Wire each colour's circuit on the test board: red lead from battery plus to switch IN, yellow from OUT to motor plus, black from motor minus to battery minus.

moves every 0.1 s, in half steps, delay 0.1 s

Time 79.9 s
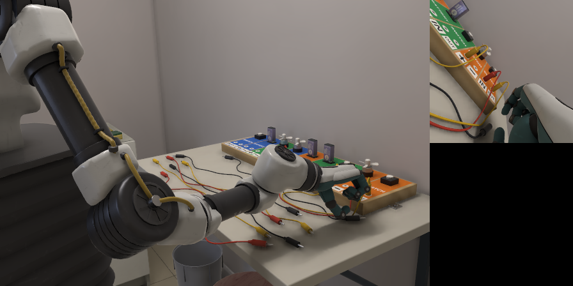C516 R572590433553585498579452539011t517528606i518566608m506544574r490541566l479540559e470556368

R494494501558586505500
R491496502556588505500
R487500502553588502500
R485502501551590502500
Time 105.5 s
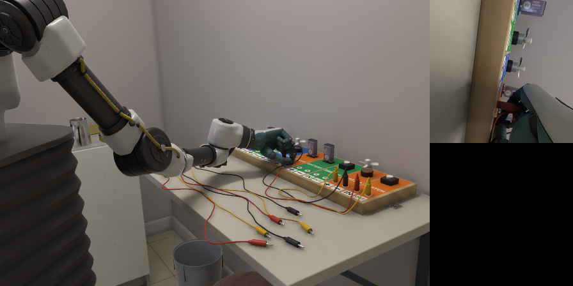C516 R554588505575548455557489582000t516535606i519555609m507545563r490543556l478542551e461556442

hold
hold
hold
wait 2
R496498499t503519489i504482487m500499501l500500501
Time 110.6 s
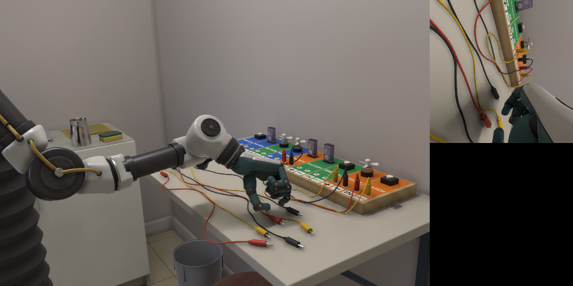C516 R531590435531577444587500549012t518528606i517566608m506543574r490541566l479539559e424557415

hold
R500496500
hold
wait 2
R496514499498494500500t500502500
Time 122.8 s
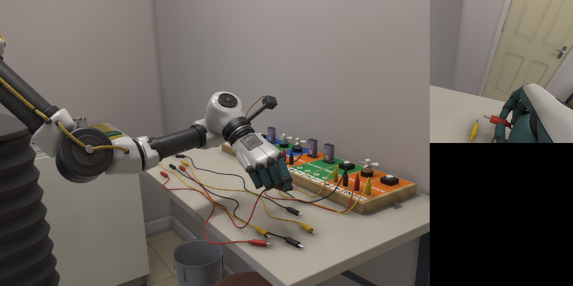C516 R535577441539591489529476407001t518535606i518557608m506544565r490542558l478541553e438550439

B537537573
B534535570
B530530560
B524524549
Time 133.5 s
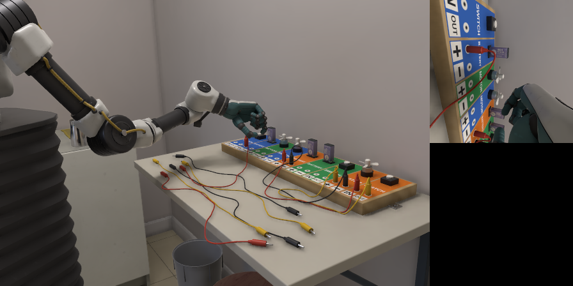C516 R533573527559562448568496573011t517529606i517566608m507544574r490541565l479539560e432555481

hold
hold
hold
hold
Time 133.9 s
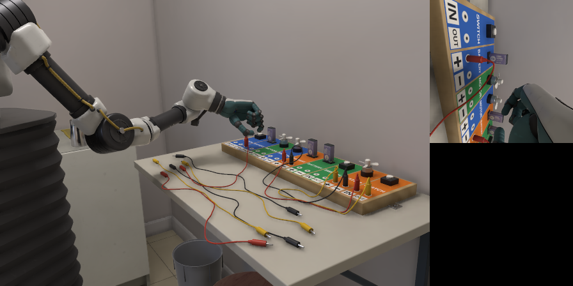C516 R532573530559561448568496573011t517529606i517566608m507544574r490541565l479539560e433555481

hold
hold
hold
hold
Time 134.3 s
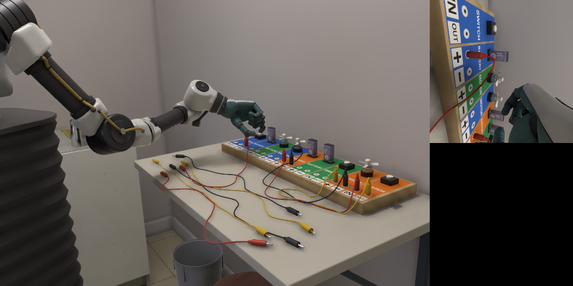C516 R532573529559561448568496573011t517529606i517566608m507544574r490541565l479539560e432555481

R463500491518504514500
R426502480536508527500
R401504475548510538500
R399502476547510540500
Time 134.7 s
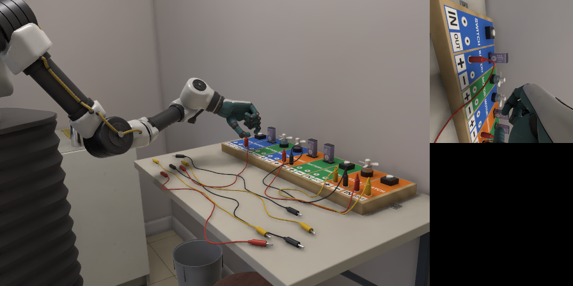C516 R524575527550574456571494570011t517529606i517566608m507544574r490541565l479539560e430559473

R400504479547510540500
R400506479547512540500
R403512477547512540500
R405516478547512540500
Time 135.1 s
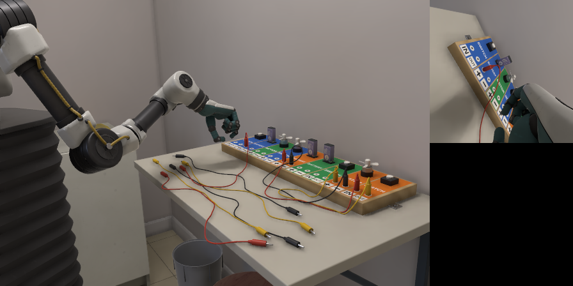C516 R504577524526594480578491562011t517529606i517566608m507544574r490541565l479539560e428561456

R406526478547510540500
R410534481549510540500
R416542482549510540500
R427544486549512540500
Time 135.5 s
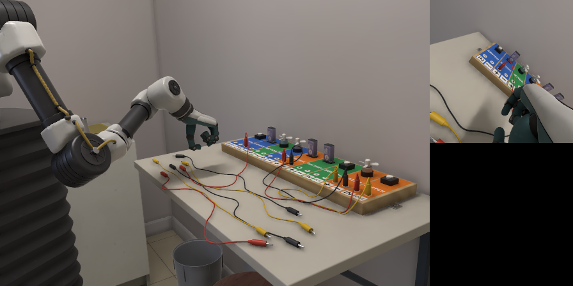C516 R486583521502599510583493555011t517529606i517566608m507544574r490541565l479539560e428555431

R445542489549510542500
R463538493545510539500
R482524497530506526500
R492510500514504511500
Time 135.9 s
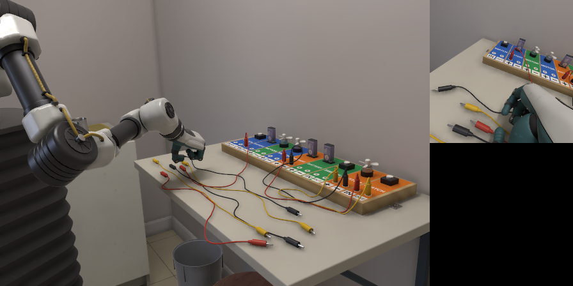C516 R475591520478588541588500547011t517529606i517566608m507544574r490541565l479539560e429545415

hold
R500498502500500500500
R500498502
hold
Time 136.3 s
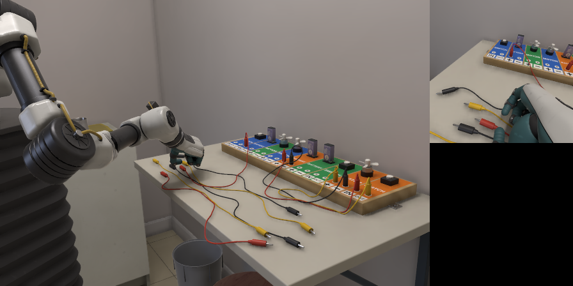C516 R475591520477587543588500547011t517529606i517566608m507544574r490541565l479539560e429545415

hold
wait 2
R499500504
R501500504
hold
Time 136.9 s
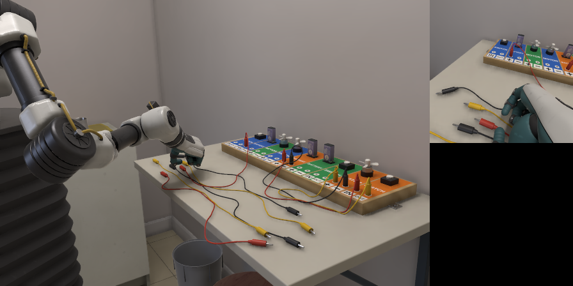C516 R475591520477587543588500547011t517529606i517566608m507544574r490541565l479539560e429545415

hold
hold
R491514517500502500500i500499500
R483532527500506500500t501503499i501496499l500500499
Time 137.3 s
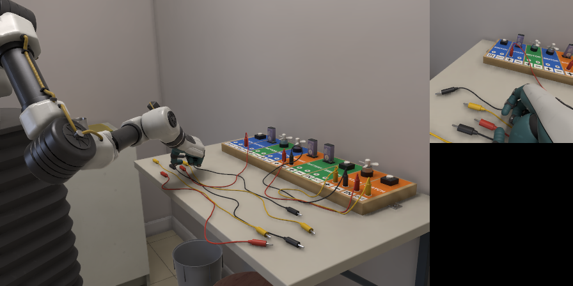C516 R475592520477587543588500547011t517529606i517566608m507544574r490541565l479539560e428547416

R482538529t501501500i500499500l501500500
R489530516t501504498i501496498m500500499l500500499
R497516507t500500501i499500500m500500501l500500501
Ri500500501
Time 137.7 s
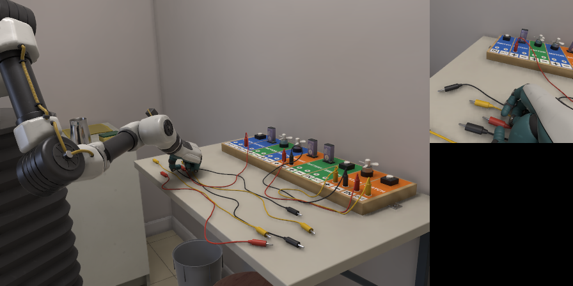C516 R473598524478587543590500545006t518532605i518562607m507544573r490541565l479539559e419556423

Rt500499501i500501501
Rt500499500
Rl501500500
R498498502t499504500i500495500
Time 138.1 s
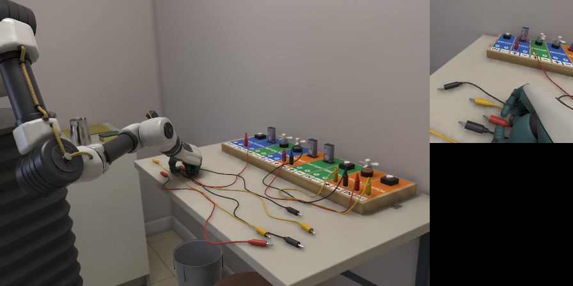C516 R473599524478587544590500545007t518531606i518563608m507544575r490541566l478539560e419556424

R498500502t500505500
Rt500504500i501495500
R500502502t500502500i501495500
Rt500499499i500498499l500500499
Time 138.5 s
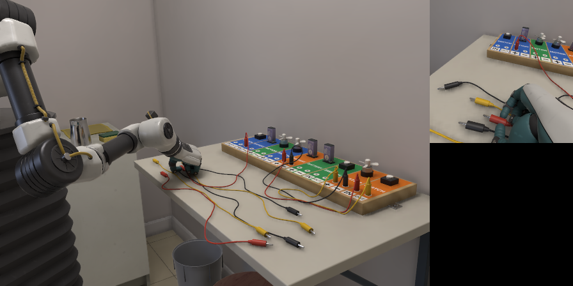C516 R473599524478587544590500545001t518534607i519558608m507544575r490541566l479539560e418556424

Rt500503498i500495497m500500498r500500499l500500498
Rt500507497i501492496m500500497r500500497l500500497
Rt500508497m500500497
Rm500500497r500500497l501500497
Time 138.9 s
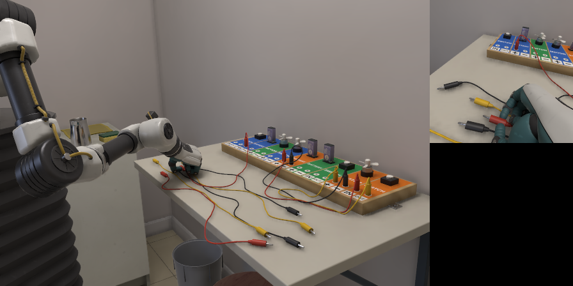C516 R473599524478587544590500545000t518535606i519556607m507544572r490541563l479539557e418556424

Ri501493496m500500497r500500497
Rm500500497l501501498
Ri502492496m500500497r500500497l500500498
R500496502498500498500
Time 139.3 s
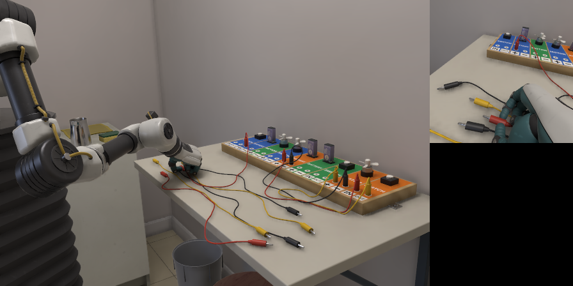C516 R473599524478587544590500545000t518535606i519556608m507544568r490541560l479540555e418556424

R505468507487494483500i501493497m500500497r500501497l500500498
R513432517472486468500m500500497l500501498
R524404533464480456500m500500497
R534402543460478454500m500501498r499501498l500501499
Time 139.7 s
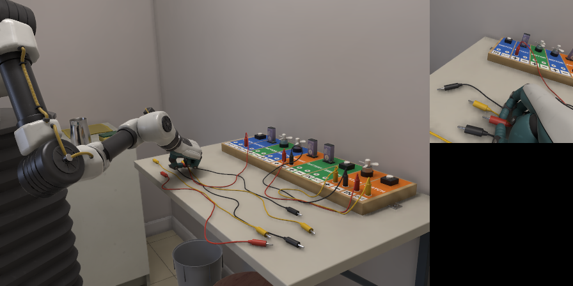C516 R475592525488594532587494550000t517535606i519556608m507544565r491541557l479540552e419559431

R550416556460478454500m500501498l500501499
R561434567460480454500
R570454579460480454500
R575468586460478454500
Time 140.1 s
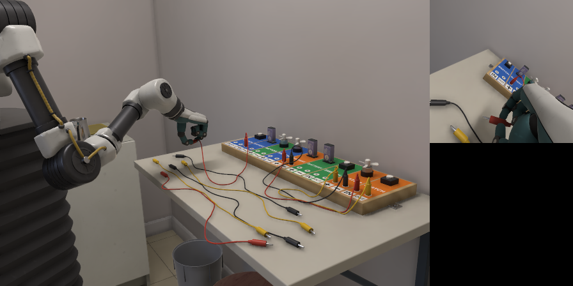C516 R486577535515599508575484564001t517535606i519556608m507545563r490542556l478541551e419565460

R578476590458478453500
R578480590460478454500
R574482590460478452500
R571486585462478452500
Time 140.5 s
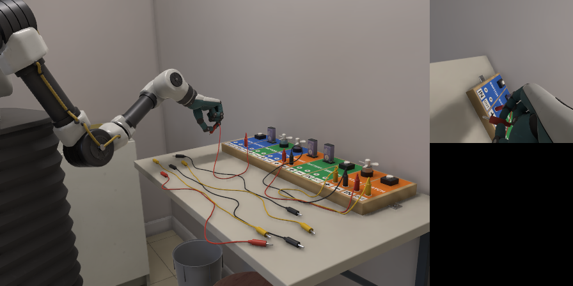C516 R503572552543589486560483578001t517535606i519556608m507545563r490542556l478541551e420560486

R564496580460478452500
R552512567462478452500
R533532551466480457500
R518544534471482462500
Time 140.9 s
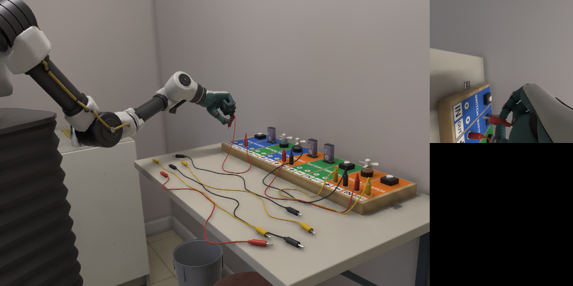C516 R516572566570566473544490589001t517535606i519556608m507545563r490542556l478541551e421554499

R506550520477486471500
R500548510486490479500
R497532504494494489500
hold
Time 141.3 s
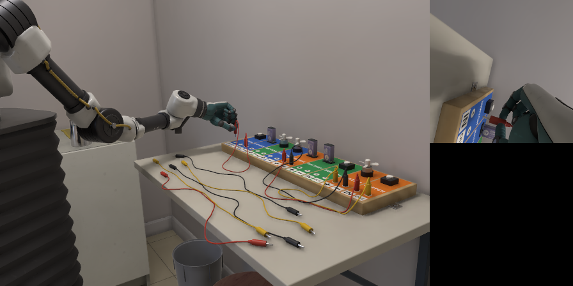C516 R518581570583548471535496594001t517535606i519556608m507545563r490542556l478541551e421553499

R498498498500498500500
hold
hold
hold
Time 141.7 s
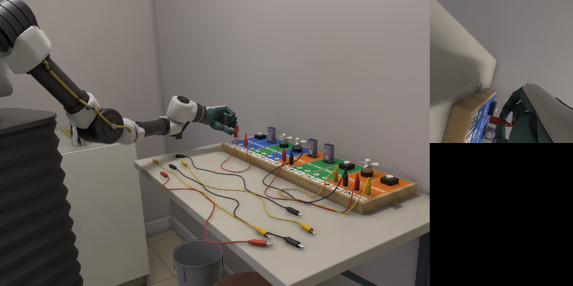C516 R518581570583548472534496594001t517535606i519556608m507545563r490542556l478541551e421553499

hold
hold
R496494497
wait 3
R496502499
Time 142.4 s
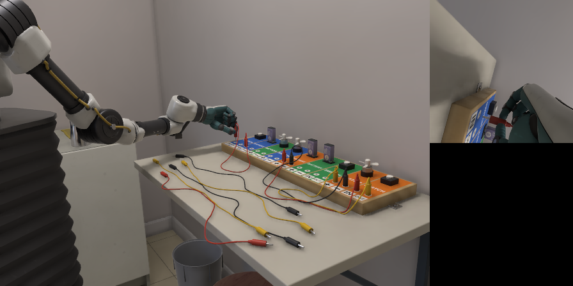C516 R518581569583548472534496594001t517535606i519556608m507545563r490542556l478541551e421554499

R494506501
R494508501
R496506499
hold
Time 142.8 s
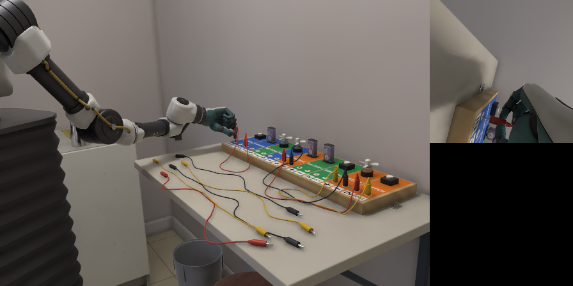C516 R517583570583548472534496594001t517535606i519556608m507545563r490542556l478541551e421554499

hold
R498498500
hold
hold
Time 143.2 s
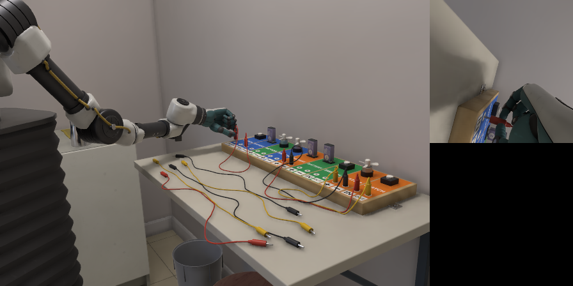C516 R517583570583548472534496594000t517535606i519556608m507545563r490542556l478541551e421554499

R496498499t501511494i502489493m500500501r500501501
R496500499t503518490i504483489l500500501
Rt503520488i504481487
Rr500500499l500501500
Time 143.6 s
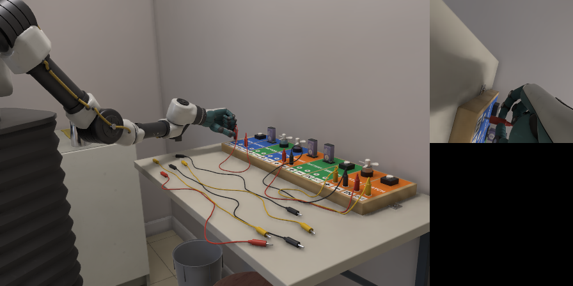C516 R517584570583548472534496594000t517535606i519556608m507545563r490543557l478541552e421554499

R498498498m500500499
Rt503518489i504482487
Rt503515492i503485490r500501499l500500499
Rt503517490i504483488
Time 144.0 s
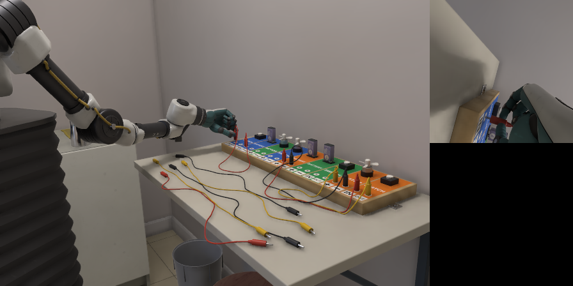C516 R517584570583548472534496594000t517535606i519556608m507545563r490543556l478542551e421554499

Rt503519489i504482487
Rt503520488i504481486l501500500
R496500499t504520488
R496504499
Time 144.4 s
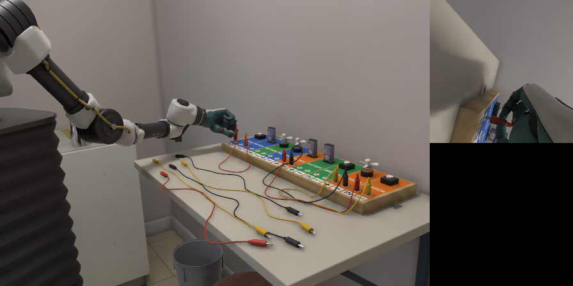C516 R517584570583548472534496594000t517536606i518556608m507545563r490543555l478542551e421554499

R496508499
R498512498
R498512498
R498514498
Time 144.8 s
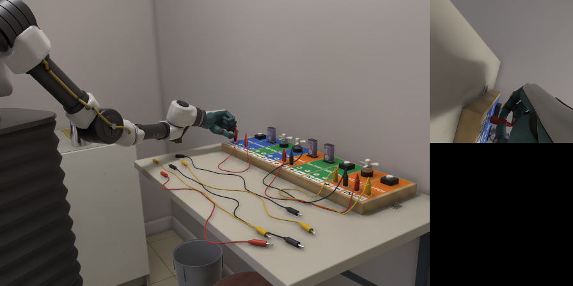C516 R517585570583548472534496594000t517536606i518556608m507545563r490543555l478542551e421553499

R496516497
R496520497
R497524495
R499524496
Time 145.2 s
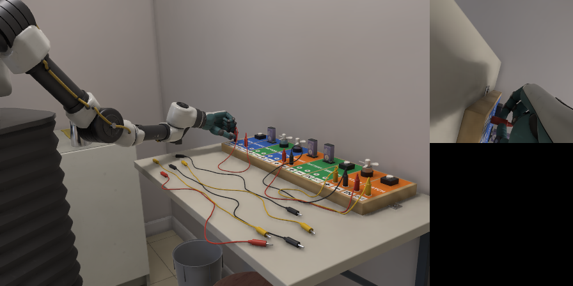C516 R517587570584547472534495594000t515536606i518556608m507545563r490543555l478542551e422553499

R496520497
R498498500500500500500
hold
hold
